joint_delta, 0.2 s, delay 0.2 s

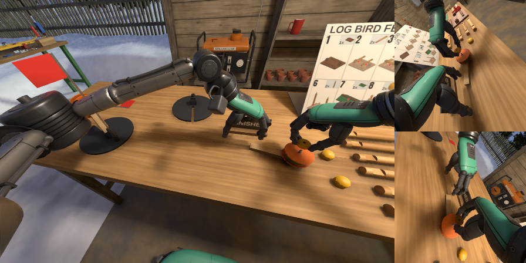R joints 105 81 -79 127 96 -60 -2, 471 -199 75, -1 0 -100, 66 75 -1, 18, tips 16 32 123, 23 66 125, 6 65 124, -10 43 56, -22 42 51. L joints 99 32 -76 103 93 -64 -13, 495 -48 61, 2 -1 -100, -14 99 -1, 86, tips 15 4 125, 24 -97 125, 6 -97 125, -10 -40 66, -21 -40 59. Torso joints 124. Base. Head 11 30. Camera 216 18 355, 67 17 -72, 19 -98 -6

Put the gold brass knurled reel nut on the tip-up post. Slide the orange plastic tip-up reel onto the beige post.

R499499500498501500497485t504529487i497480493m500485493r500500500l501499501 L494505496507502500497499t500500499i500499499m500499500r500500500l500500499 B500500500 E499500
